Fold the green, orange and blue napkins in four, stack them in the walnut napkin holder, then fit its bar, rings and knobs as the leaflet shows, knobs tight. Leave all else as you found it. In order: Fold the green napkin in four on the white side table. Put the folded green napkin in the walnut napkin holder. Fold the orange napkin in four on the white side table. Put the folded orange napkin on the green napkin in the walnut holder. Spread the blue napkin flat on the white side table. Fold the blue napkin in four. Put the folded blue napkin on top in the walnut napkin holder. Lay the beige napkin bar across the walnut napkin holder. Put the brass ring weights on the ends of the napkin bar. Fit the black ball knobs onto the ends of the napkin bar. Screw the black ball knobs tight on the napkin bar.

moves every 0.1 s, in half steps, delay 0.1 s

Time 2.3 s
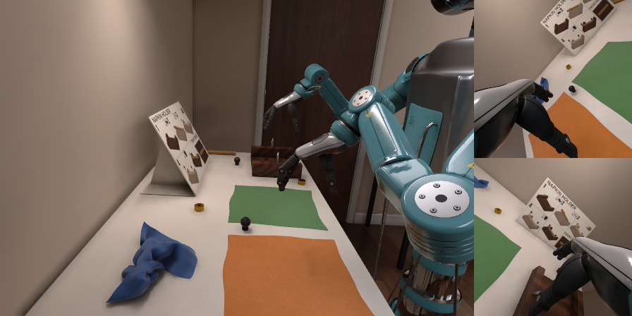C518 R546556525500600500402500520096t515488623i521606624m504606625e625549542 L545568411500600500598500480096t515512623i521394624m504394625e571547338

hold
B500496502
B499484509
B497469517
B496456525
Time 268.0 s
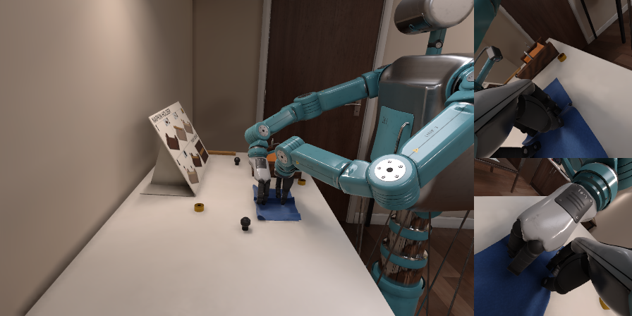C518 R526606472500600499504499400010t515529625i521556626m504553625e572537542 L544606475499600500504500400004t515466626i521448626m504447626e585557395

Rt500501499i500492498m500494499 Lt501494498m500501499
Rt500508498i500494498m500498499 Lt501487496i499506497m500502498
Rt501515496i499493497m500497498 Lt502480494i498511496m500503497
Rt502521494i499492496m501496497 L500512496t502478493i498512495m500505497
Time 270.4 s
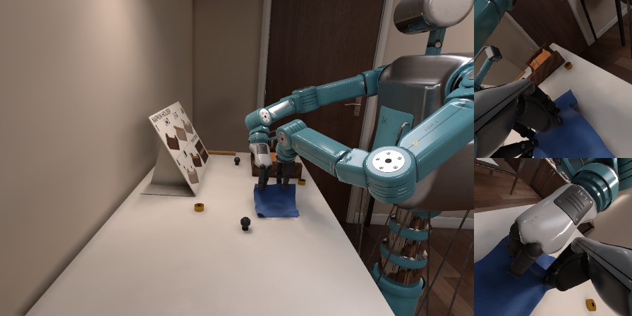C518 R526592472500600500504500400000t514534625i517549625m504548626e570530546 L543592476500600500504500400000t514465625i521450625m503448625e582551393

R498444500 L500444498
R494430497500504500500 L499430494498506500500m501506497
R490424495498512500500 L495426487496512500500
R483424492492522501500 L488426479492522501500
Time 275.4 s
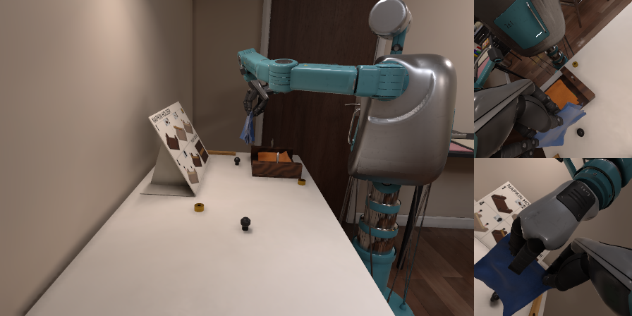C518 R517549578466594500406466501000t513534625i517548625m504548626e612507626 L520550560466594500406466501000t514464625i521450625m504448625e539508501

R500502500 L500502500
R502510500 L502510500
R506522501500502500500 L504520498500502500500
R508538501 L504538496
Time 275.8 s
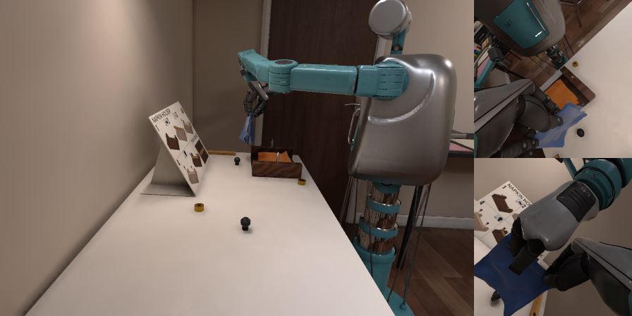C518 R517551578466594501406466502000t513534625i517548625m504548626e612507626 L520551560466594500406466501000t514464625i521450625m504448625e539508501

R508552501500502500500 L506552497500504500500
R514562501500502500500 L512560497
R522562500500502500500e508536505 L520560498
R534552499e515528514 L534552497
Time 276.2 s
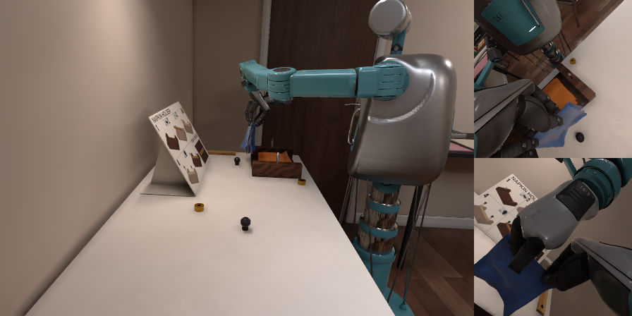C518 R521564578466594501406466503000t513534625i517548625m504548626e613516627 L523564560466594501406466503000t514464625i521450625m504448625e539516499

R546540501 L549538497
R560528500 L561528496502502502500
R570522499500500502500 L571522497
R574524499 L575524497500500500500e500518484
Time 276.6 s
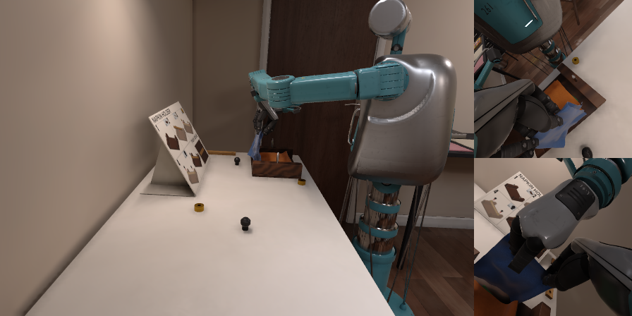C518 R531570578465594501406465503000t513534625i517548625m504548626e617520630 L533570559464593502407464504000t514464625i521450625m504448625e538521495

R574530499e534522525 L575530497e501518490
R570538499502500500500e532524521 L571538497500500500500
R564546500502500502500e532532517 L567544497
R558552500 L559550498500500500500
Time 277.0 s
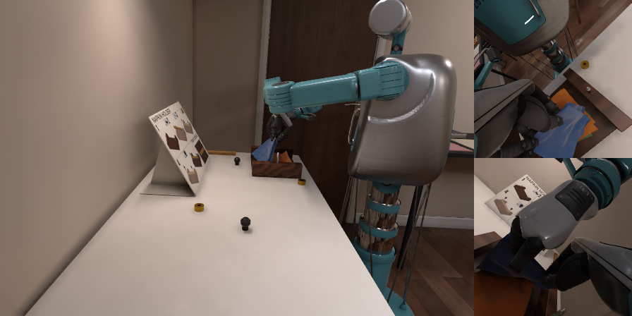C518 R546577577464593501407464503000t513534625i517548625m504548626e625525636 L548577559464593502407463504000t514464625i521450625m504448625e539525493

R550556501 L553556497
R540556500500500500500 L543556496500500500500
R530552501 L532550497
R520540500e512522497 L520538498500500502500
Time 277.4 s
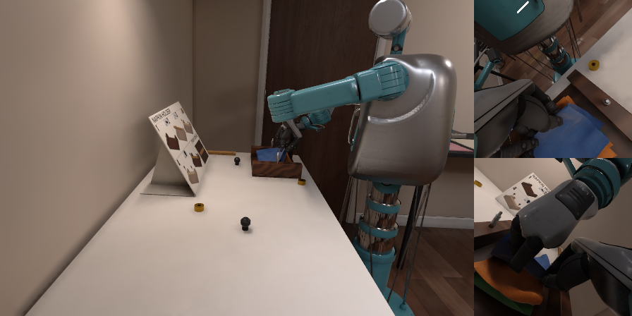C518 R556588577463593501407463503000t513534625i517548625m504548626e631534638 L558588558463593502407463504000t514464625i521450625m504448625e541532493

R512526501500500502500e506512499 L512526499
R504512502e502506498 L506514499
hold
R498500502
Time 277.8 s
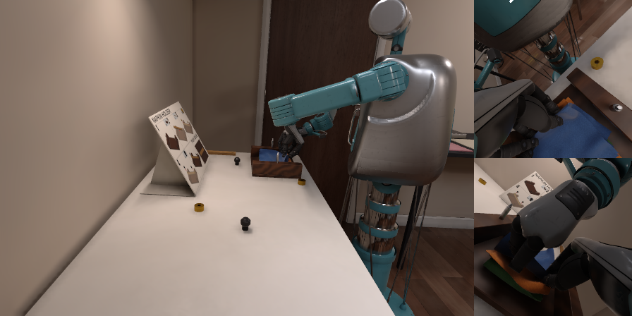C518 R558593577462593501407462503000t513534625i517548625m504548626e633538637 L560593558462593502407462504000t514464625i521450625m504448625e542535494

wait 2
Rt503518494i503491496m500497497 Lt502484495i499508497m501503498
Rt502505497i503504500m500509499 Lt501497498i500495500m500493500
Rt501494499i502518501m500517500 L500498500t501509500i500489500m500485500
Rt500489500i501519501m501514500 L500498500t501512500i500482501m500484500
Rt500487501i501519500m500515500 Lt501514500i500481500m500488500
